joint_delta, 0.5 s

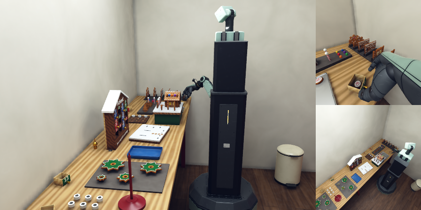R joints -24 7 111 31 -78 13, 489 357 929, -27 51 -82, 88 47 0, 47, tips 20 11 149, 20 102 150, 8 52 90, -13 48 80. Torso joints 665. Base. Camera -2170 210 1611, 95 15 -28, 15 -99 -2

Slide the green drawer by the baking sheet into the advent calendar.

R463484465479558503501t500499500i500500500m500500500r500500500 B500500500
